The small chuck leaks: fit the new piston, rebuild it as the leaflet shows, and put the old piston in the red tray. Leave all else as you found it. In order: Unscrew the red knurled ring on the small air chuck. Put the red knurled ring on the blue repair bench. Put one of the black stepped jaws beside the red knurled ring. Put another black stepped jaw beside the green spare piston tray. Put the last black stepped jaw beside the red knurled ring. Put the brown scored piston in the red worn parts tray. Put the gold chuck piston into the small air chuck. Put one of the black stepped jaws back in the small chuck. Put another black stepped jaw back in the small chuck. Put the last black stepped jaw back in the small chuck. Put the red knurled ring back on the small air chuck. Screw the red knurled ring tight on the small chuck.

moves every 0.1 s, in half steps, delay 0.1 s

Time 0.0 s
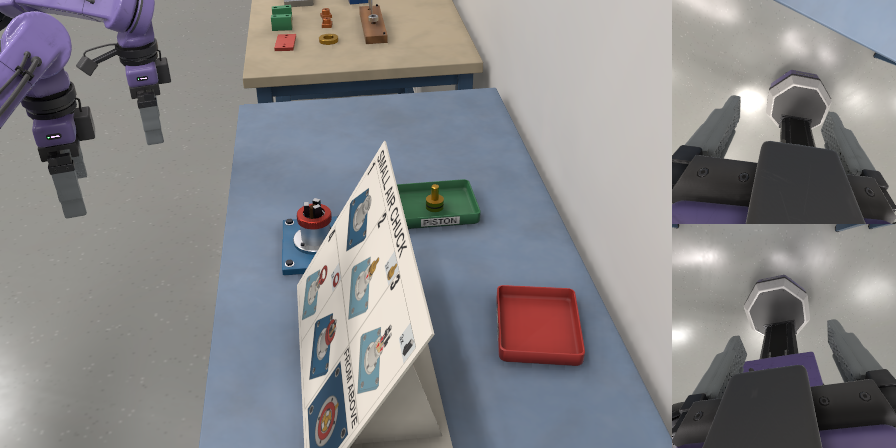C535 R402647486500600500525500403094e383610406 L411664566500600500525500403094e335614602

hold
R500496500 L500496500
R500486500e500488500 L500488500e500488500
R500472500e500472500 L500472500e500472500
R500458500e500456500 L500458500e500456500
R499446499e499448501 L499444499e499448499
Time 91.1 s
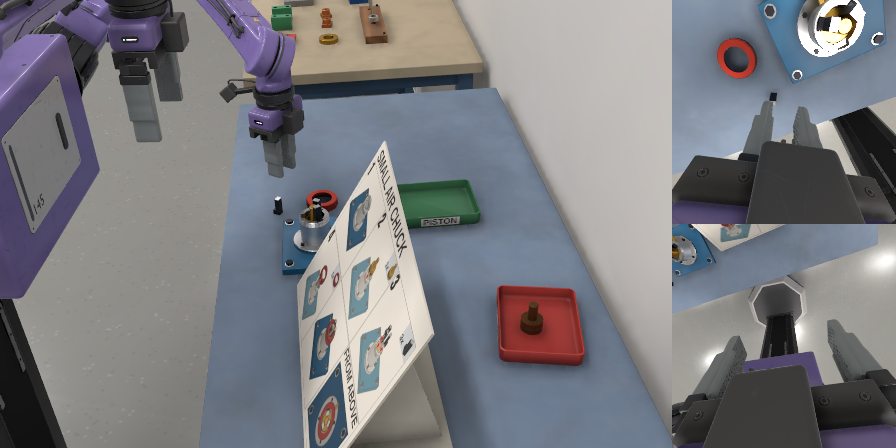C535 R443607463500600500493500400094e400571393 L466683557501600500449500414026e413597615

L480578526501494501500e497532514
L492554511
L497528503
L500508500
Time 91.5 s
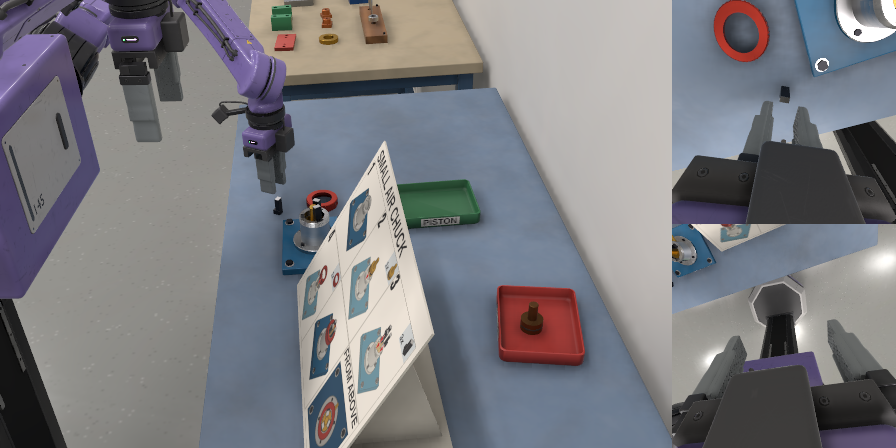C535 R443607463500600500493500400094e400570393 L462696563500600500455500411026e411604619

hold
hold
hold
L500520500
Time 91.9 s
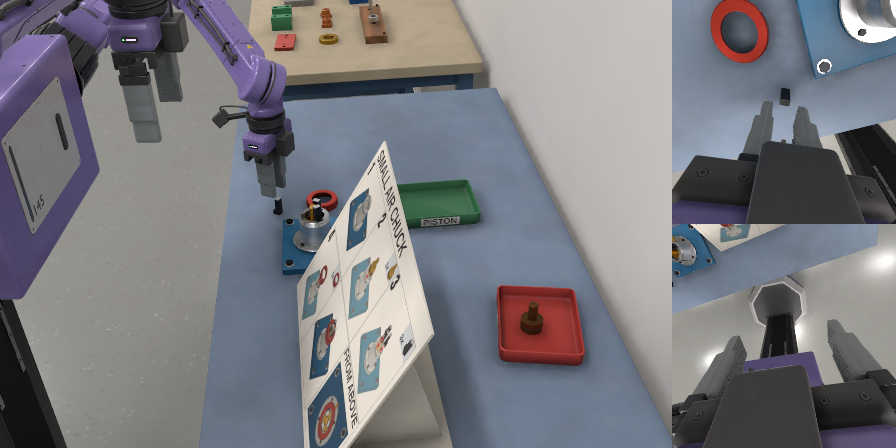C535 R443607462500600500493500400094e400570393 L462697563500600500455500411026e411604618

L499538499
L497548500
L500540500
L500524500
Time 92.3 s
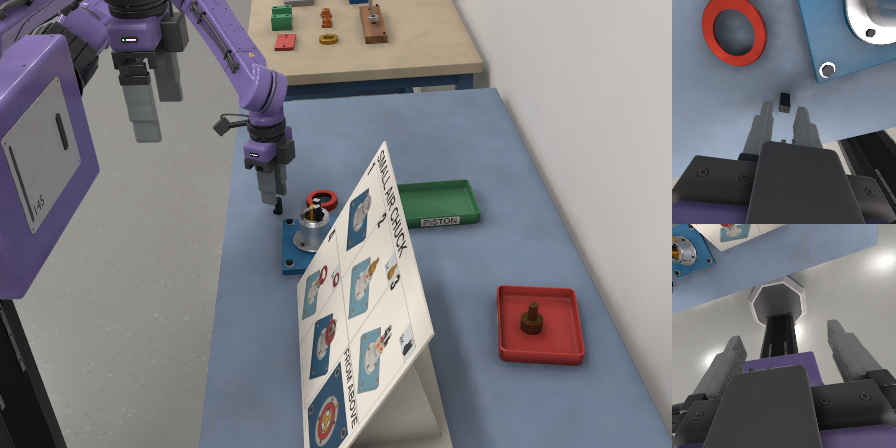C535 R443607462500600500493500400094e400570393 L462702563500600500455500411026e414605617

L500510500499500499474
hold
hold
hold
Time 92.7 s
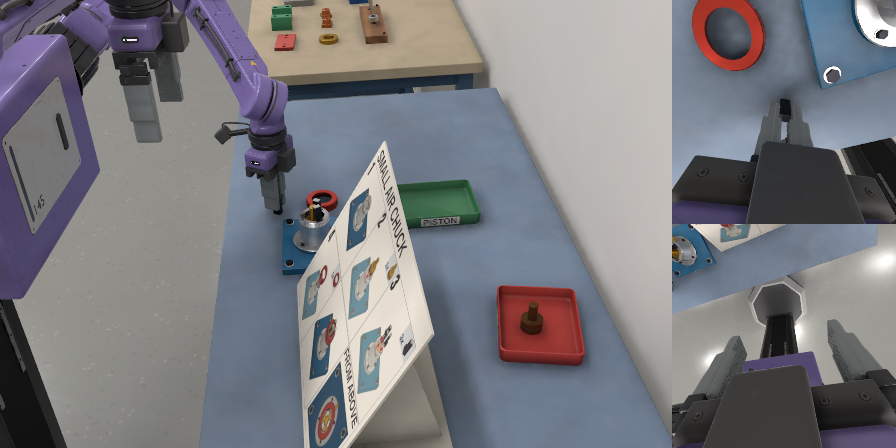C535 R443607462500600500493500400094e400570393 L462705563500600500455500411011e415605617

L500496500
L500476500e489500506
L500448497e476494510
L503414494e468484510
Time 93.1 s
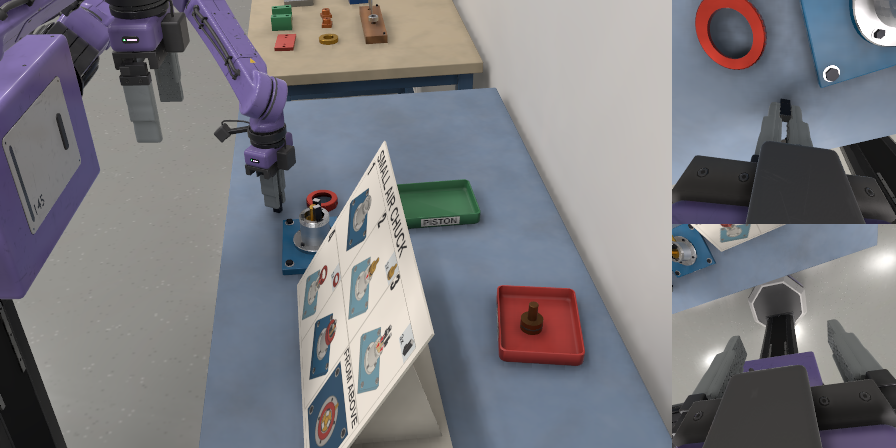C535 R443607462500600500493500400094e400570393 L462703563500600500455500411011e414605617

L506394489e473472502
L515394470501488501500e497450483
L524408450501476501500
L536430426500460503500
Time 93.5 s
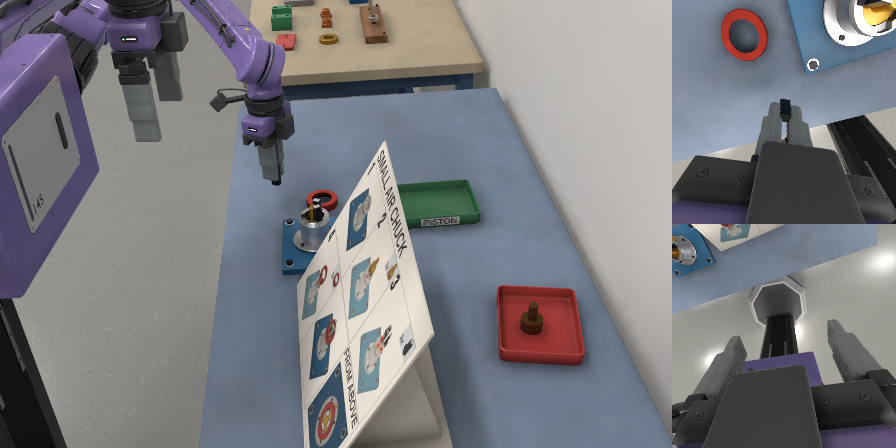C535 R443607463500600500493500400094e400570393 L464684559500600500460500408011e411598616

L546446408499452501500
L552456399499446501500e571430405
L550464398499446499500e566446402
L542480415499456499500e552466419
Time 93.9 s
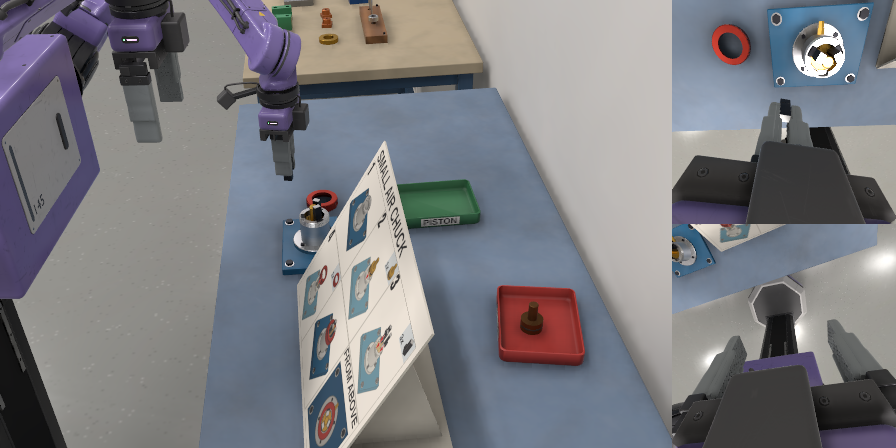C535 R443607462500600500493500400094e400570393 L472676543499600501490501401011e423585600

L531502438499468499500e542484437
L520532466499482499500e535502462
L511554483e534516477
L507562496
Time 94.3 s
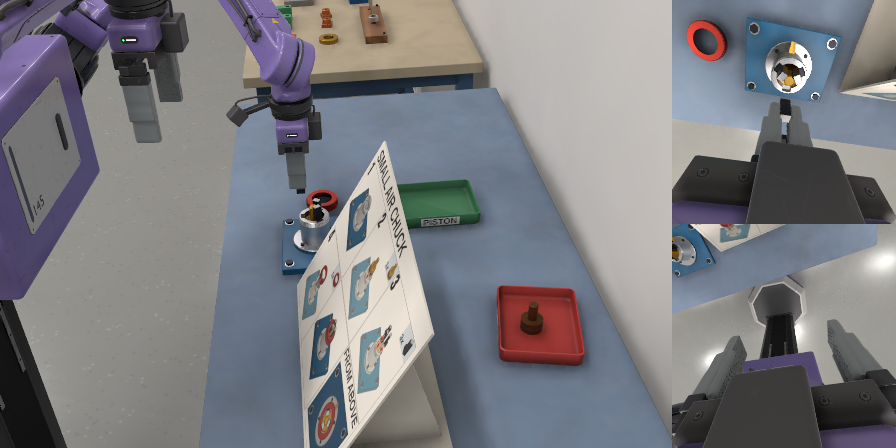C535 R443607462500600500493500400094e400570393 L476679534500600501504501400011e430583591

L504556499
L501534501
L500516500
hold
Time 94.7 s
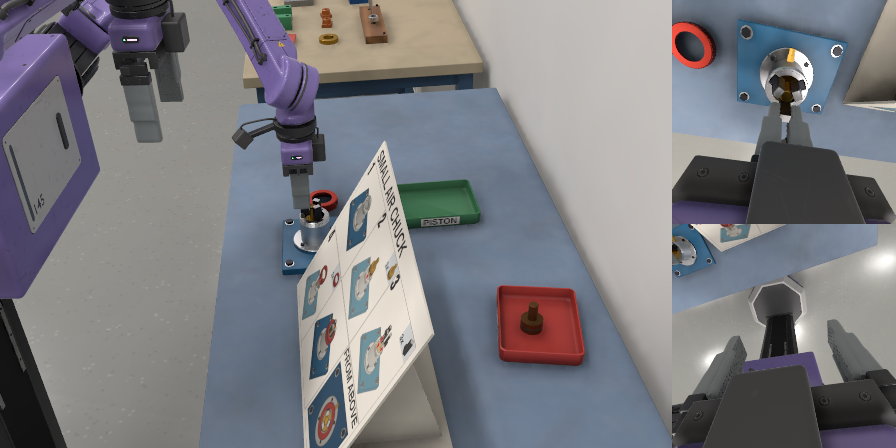C535 R443607462500600500493500400094e400570393 L477686534500600500504500400011e433586589

hold
hold
L500504500
L500510500
L500514500
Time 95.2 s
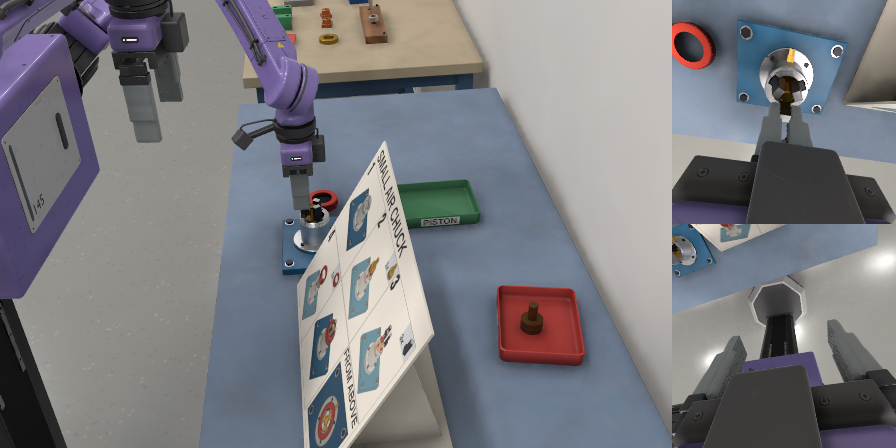C535 R443607462500600500493500400094e400570393 L477687534500600500504500400011e433586589

L499514501
L500516500
L500516500
L500512500
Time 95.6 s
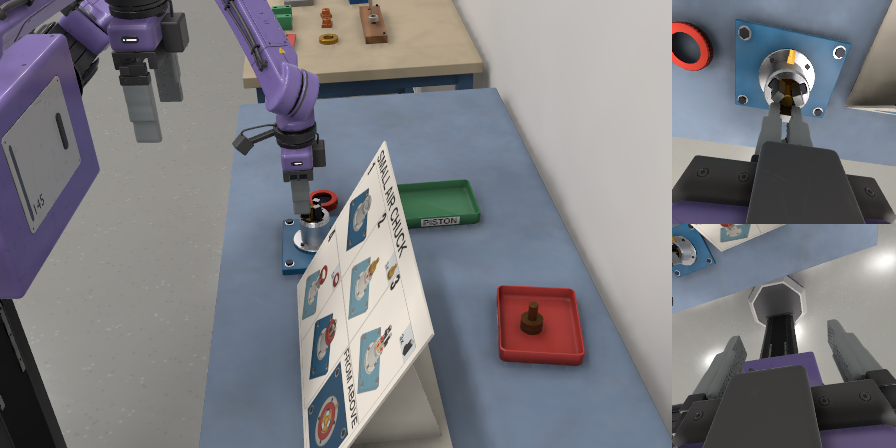C535 R443607462500600500493500400094e400570393 L477689534500600500504500400011e434587589

hold
hold
L500502500499498501511
hold
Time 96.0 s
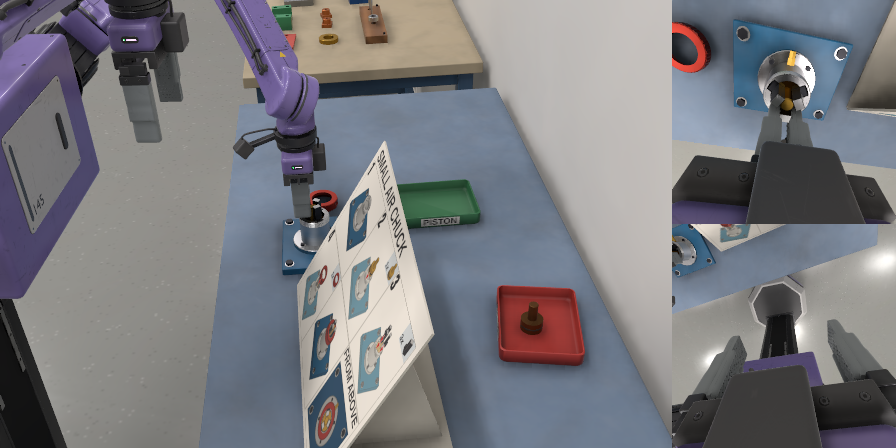C535 R443607462500600500493500400094e400570393 L477691534500600500504500400011e435587588

L500500500
hold
L500494500
L500472500
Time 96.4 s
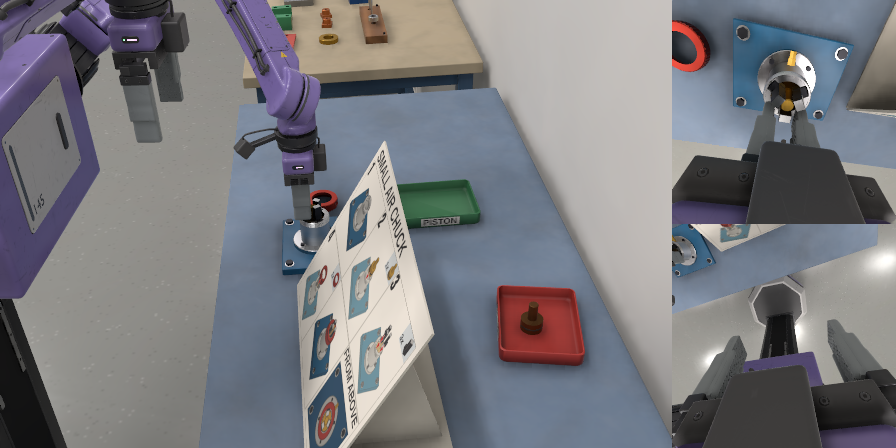C535 R443607462500600500493500400094e400570393 L477691534500600500505500400022e435588589

L500446503500500500540e477482514
L500428511500498500540e468478521
L503430525500494500540e463480529
L510454555500478500530e461488534
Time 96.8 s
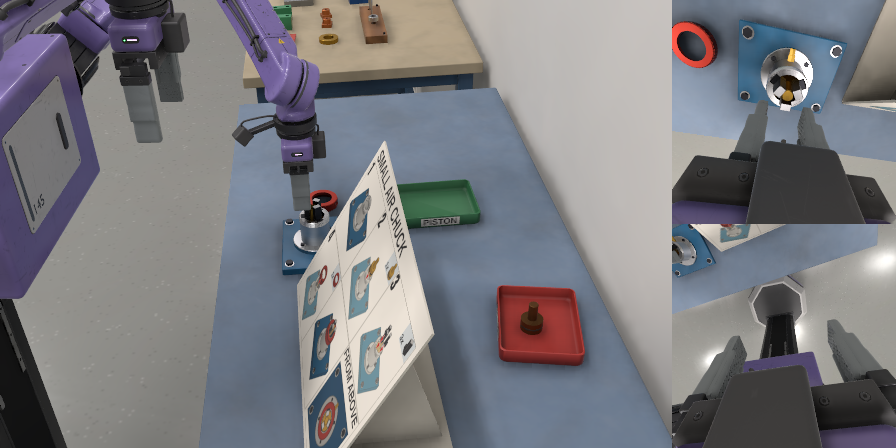C535 R443607462500600500493500400094e400570393 L477683534500600499505499400052e431585591

L518484585501460501500e462498541
L521510610501446501500e465510547
L522522620501442501500e468516547
L521534613500442500500e475518540
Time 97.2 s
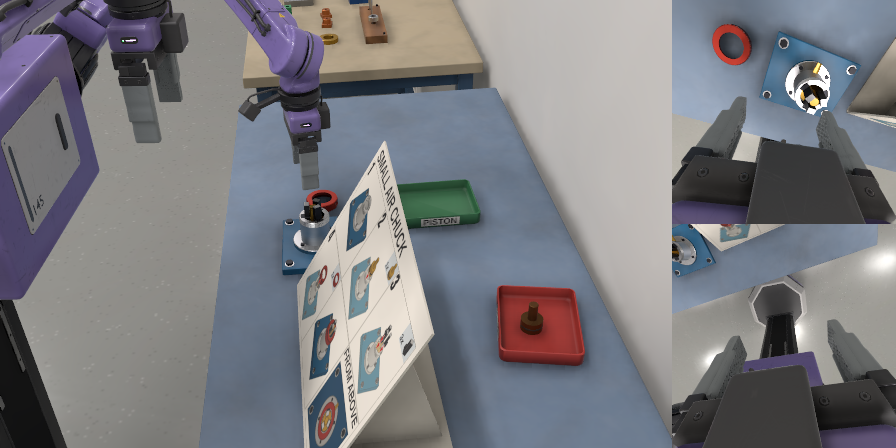C535 R443607462500600500493500400094e400570393 L479678547500600500525500403082e425584598

L518546596501446499500e487520527
L513572575503464500500e506530517
L510592555503482500500e521540510
L506592534
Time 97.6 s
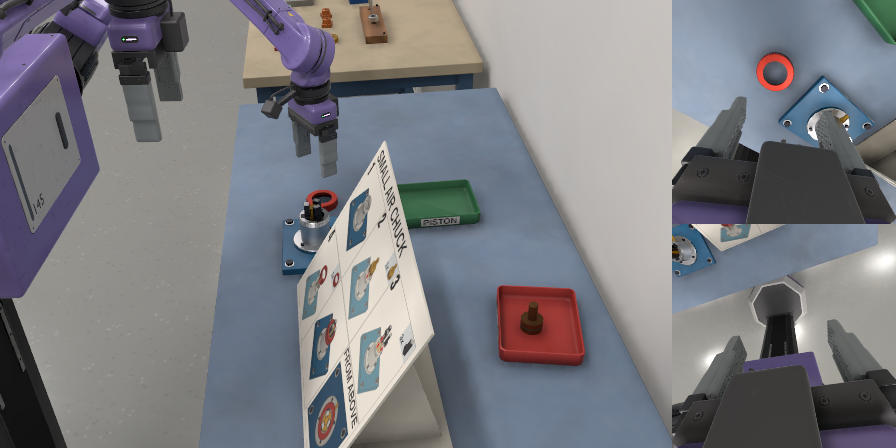C535 R443607463500600500493500400094e400570392 L483686565500600499554499416082e422588604

L504572516
L500542503
hold
hold
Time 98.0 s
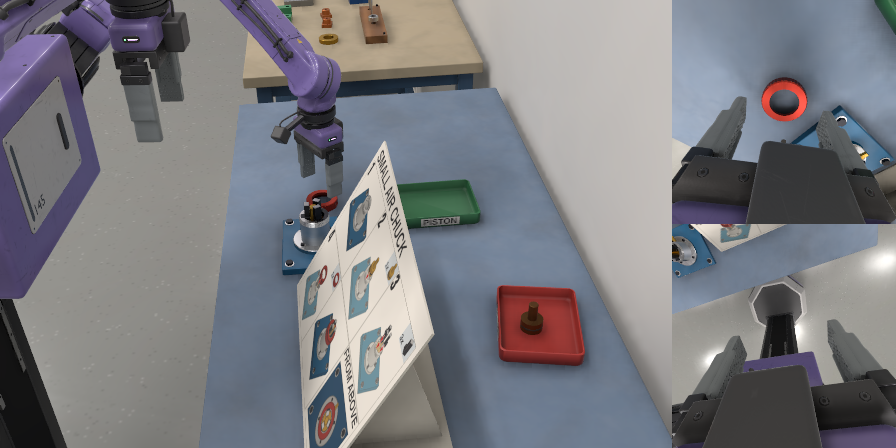C535 R443607463500600500493500400094e400570393 L484700569499600500556500417082e426594604

hold
hold
L503514500
L501528499
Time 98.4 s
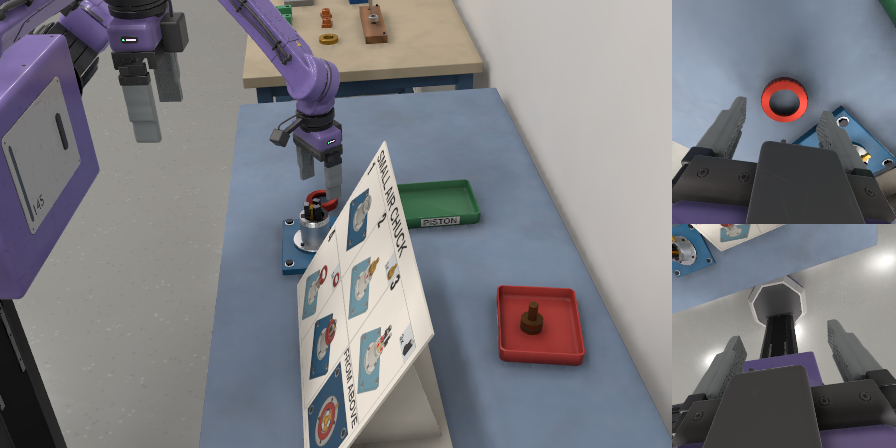C535 R443607462500600500493500400094e400570393 L483700569500600500556500417082e426594603

L501540499
L499540499
L500534500
L500526500e509518503
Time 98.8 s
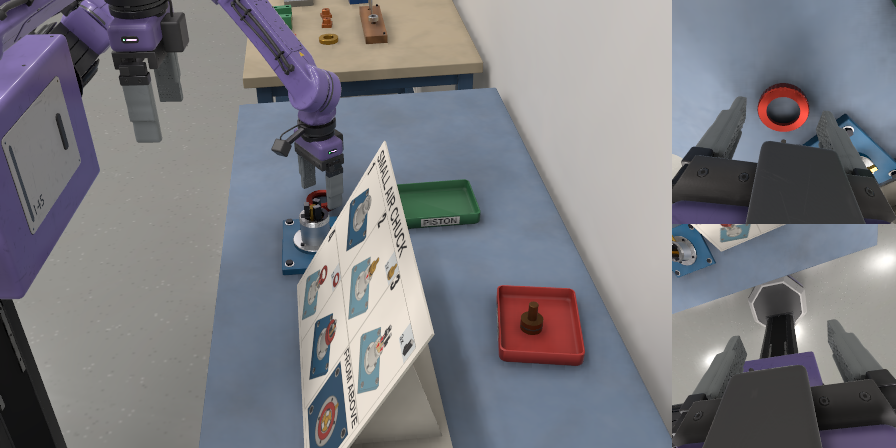C535 R443607462500600500493500400094e400570393 L484706569500600500556500417082e429596602

L500516500e504514504
L500506500499500499460e500508506
L500500500500500500460
L500498500500500500460
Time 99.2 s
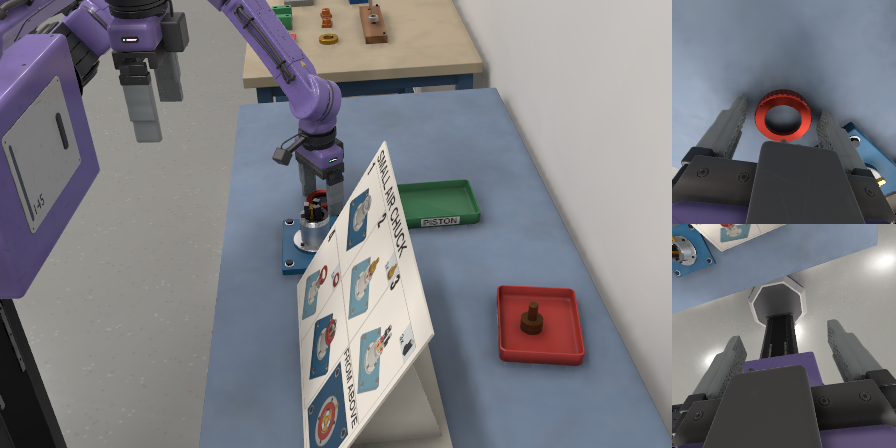C535 R443607462500600500493500400094e400570393 L484709569500600500556500417070e431598602

L499500499500500500490
L500496500500500500490
L499474501500500500490
L500446500
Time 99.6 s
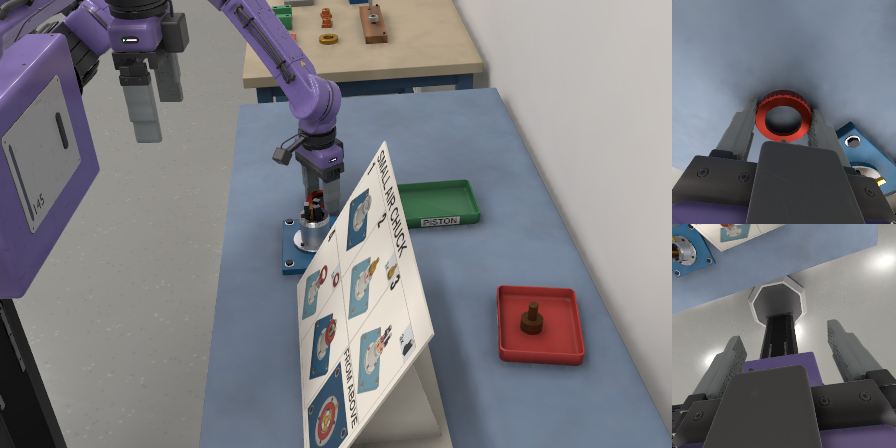C535 R443607462500600500493500400094e400570392 L484709569500600500556500417058e431598602

L499412499e462464513
L499390493500498500500e455456512
L498386476500494500500e460452500
L497396455499486501500e477448480
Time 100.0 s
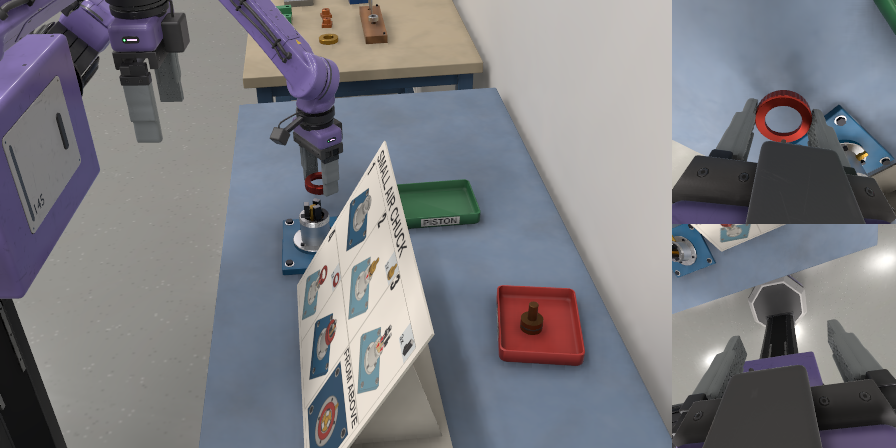C535 R443607462500600500493500400094e400570393 L484696569501600500556500417058e425593604

L497424429500472503500e500448458
L496448410500456503500e518448439
L495474391501446501500e532452419
L495486383500444500500e536456409
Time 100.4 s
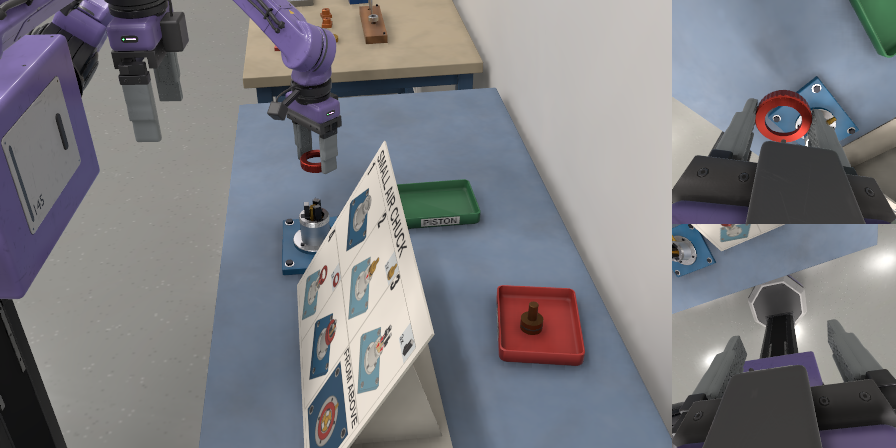C535 R443607463500600500493500400094e400570393 L483681558500600500568500426058e423583598

L493496390500446500500e532466411
L495498405499454499500
L495510436497468500500
L497520460
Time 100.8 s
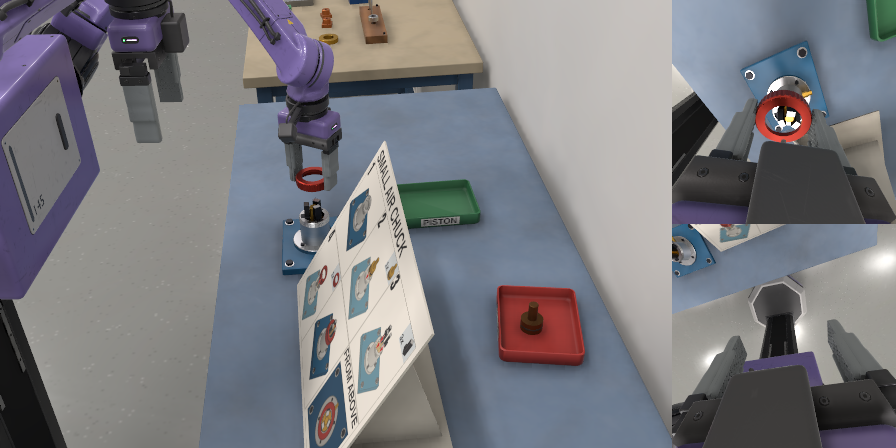C535 R443607462500600500493500400094e400570393 L482680539500600501588501452058e429577583

L500520483
hold
hold
hold
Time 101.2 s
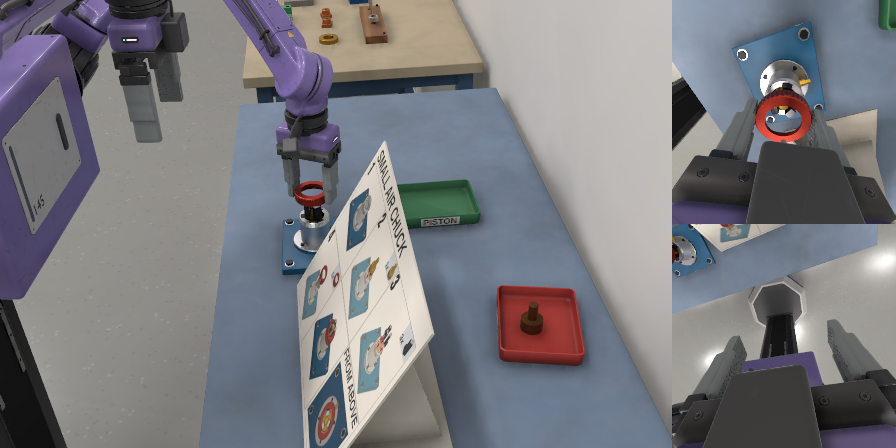C535 R443607462500600500493500400094e400570393 L482683534500600500591500458058e431577578

hold
L499514501
L499528501
L499540501
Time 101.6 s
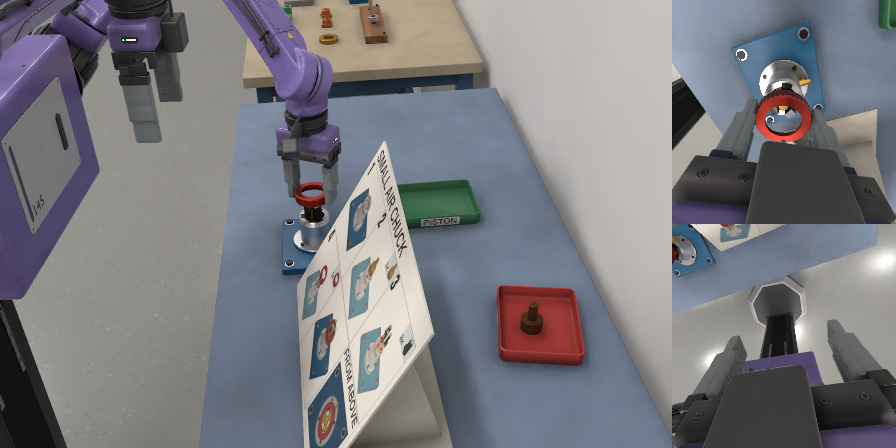C535 R443607462500600500493500400094e400571393 L482684534500600500591500458058e431577578

L500540500
L500534500e518516496
L500526500e514514497
L500520500e510512499
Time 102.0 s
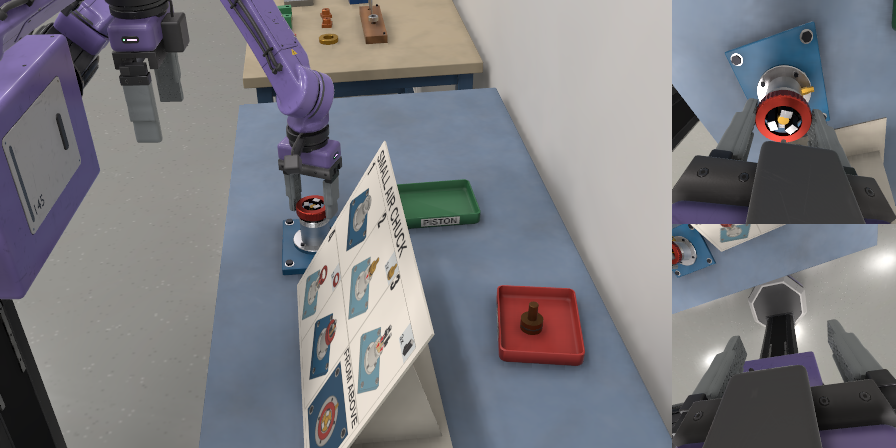C535 R443607462500600500493500400094e400570393 L482691534500600500591500458058e435580576

L500518500e507508496
L500512500e506506497
Le504502499
hold
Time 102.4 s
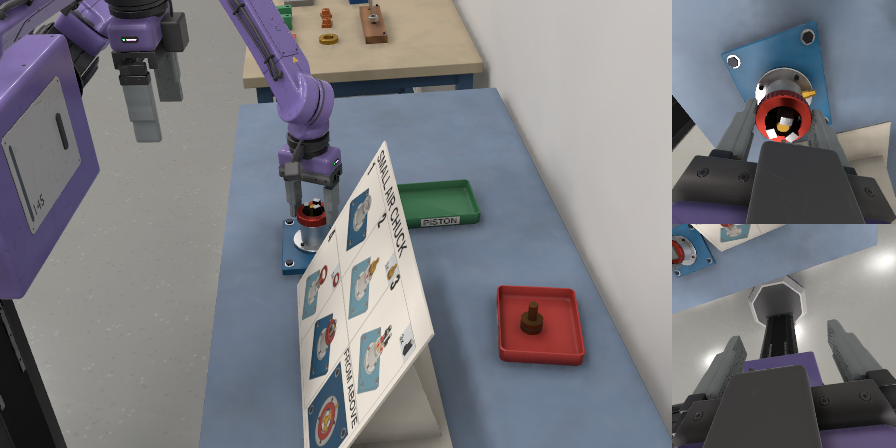C535 R443607462500600500493500400094e400570393 L482693534500600500591500458058e436581576

hold
hold
L500504500500524500500
L500504500500554500500e503518523
L500504500500594500500
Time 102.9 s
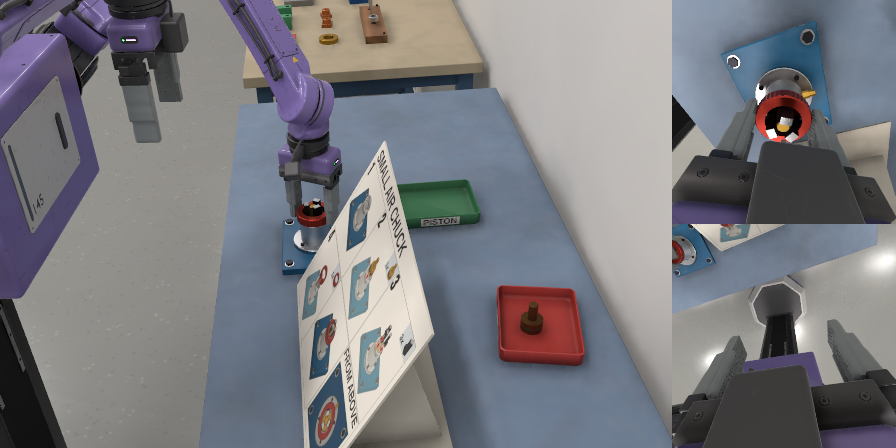C535 R443607462500600500493500400094e400570392 L482693534500600500590500456058e436581576

L500504500500620500500e506540551
L500504500500636500500
L500504500500642500500e505550552
L500504500500644500500
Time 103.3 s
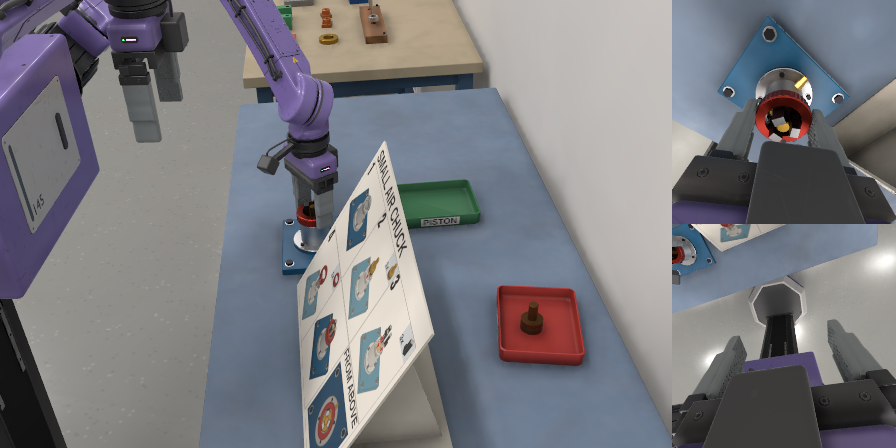C535 R443607462500600500493500400094e400570392 L482693534500600500545500411058e437587583

L500504500500644500500e502550544
L499504501500644500500
L499504501500644500500e502546535
L499504501500644500500
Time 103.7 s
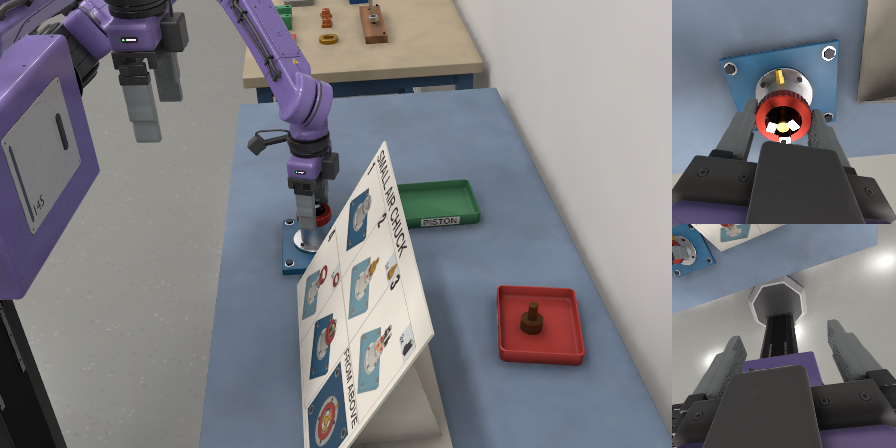C535 R443607462500600500493500400094e400571393 L482693534500600500461500408058e438595591

L500504503500644500500e500544528
L500504503500644500500
L500504503500644500500e499542524
L500504503500644500500
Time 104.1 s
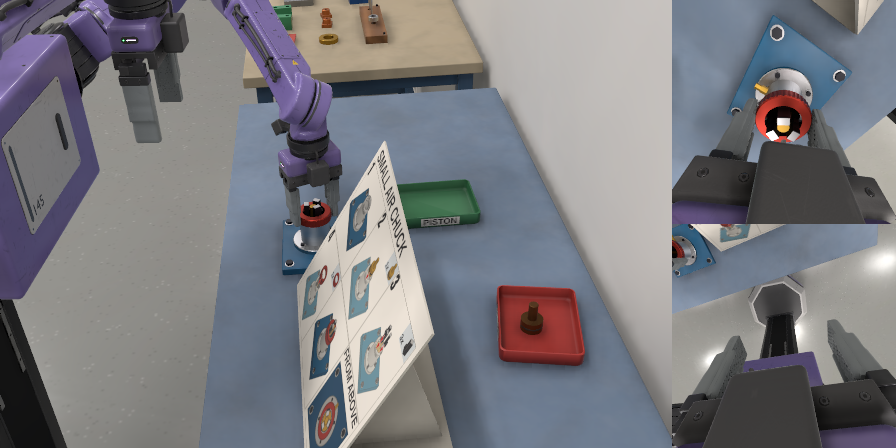C535 R443607462500600500493500400094e400571393 L482693534500600500405500470058e438602595

L500504503500644500500
L500504503500644500500e499534516
L500502503500644500500
L500502503500644500500e499536513
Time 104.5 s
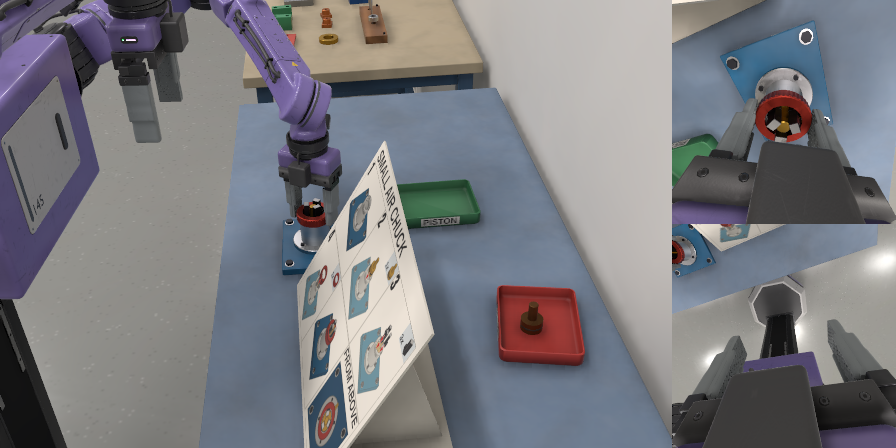C535 R443607462500600500493500400094e400570393 L481693534500600500416500554058e438608598

L501502501500644500500
L501502501500644500500
L501502501500640500500e497532511
L501502501500620500500
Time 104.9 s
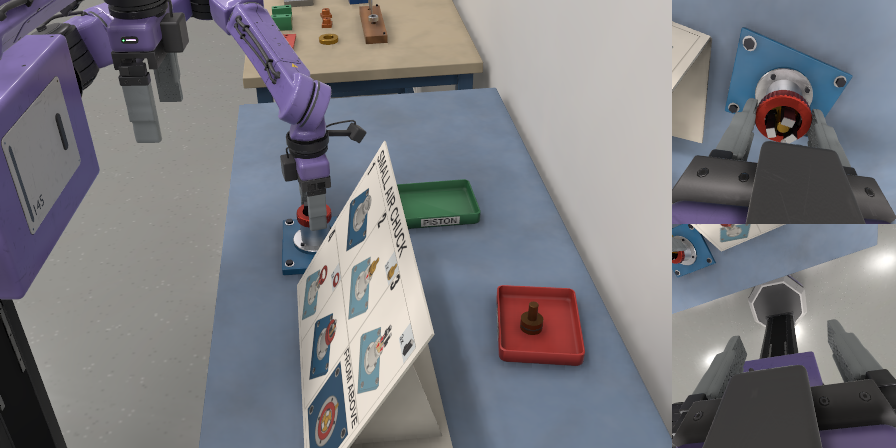C535 R443607462500600500493500400094e400570393 L481693534500600500487500599058e437613600

L501502501500594500500
L501502501500556500500
L501502501500526500500
hold
